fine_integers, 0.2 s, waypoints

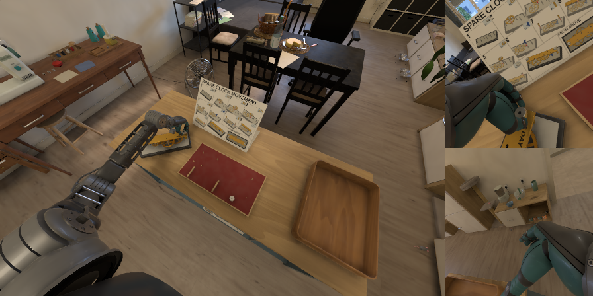R 254 -552 292, 78 25 -57, 9 -95 -29, 96, tips 15 -12 123, 21 106 124, 4 106 125, -13 107 122. L 514 540 91, 0 0 -100, -100 -8 1, 18, tips 15 -30 124, 24 -63 125, 6 -64 125, -10 -41 58. Base. Head 36 59. Camera 215 40 787, 42 31 -85, 59 -81 0
25422,-55250,29229,-25445,623,-12529,9600,1493,-1202,12307,2112,10564,12424,394,10633,12533,-1255,10668,12163,51363,54042,9075,23032,-21296,-38,1792,1543,-3040,12383,2358,-6308,12461,623,-6355,12540,-993,-4102,5787,0,0,0,6289,10241

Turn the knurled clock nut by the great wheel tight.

25446,-55313,29260,-25457,630,-12540,9600,1492,-1200,12307,2112,10562,12425,393,10631,12533,-1256,10666,12164,51445,53988,8906,12684,-28634,69,353,1552,-4534,11944,2252,-5712,12281,604,-5493,12218,-991,-4179,5684,-3,3,0,6276,10241
